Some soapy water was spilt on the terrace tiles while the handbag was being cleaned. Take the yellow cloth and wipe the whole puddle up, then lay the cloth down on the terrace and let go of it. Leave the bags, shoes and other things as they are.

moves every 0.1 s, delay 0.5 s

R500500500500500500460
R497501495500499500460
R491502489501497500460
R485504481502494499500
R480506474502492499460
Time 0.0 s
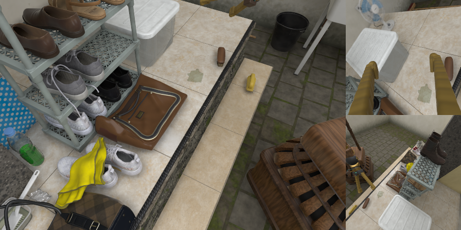C553 R547640505456562565588543518140

R474507467502490499460
R470509462502488499460
R467510459503487498460
R467510458503487498460
R468509458502486499460
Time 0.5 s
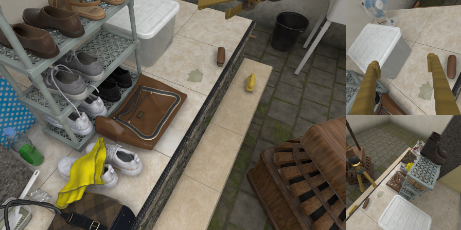C553 R542642499453561563588542525124

R468510458502486499463
R467510458503486499500
R467510458503486499500
R467509458502486499500
R467509459502486499500
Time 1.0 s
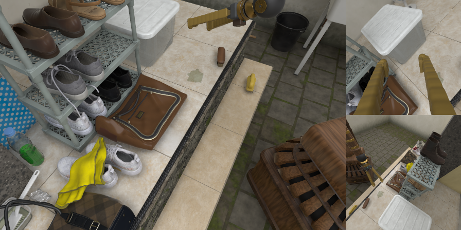C553 R525647478443560556582536545080

R467510458502486499500
R467510458502486499500
R468509458502486498500
R468510458503486498500
R467510458503486499500
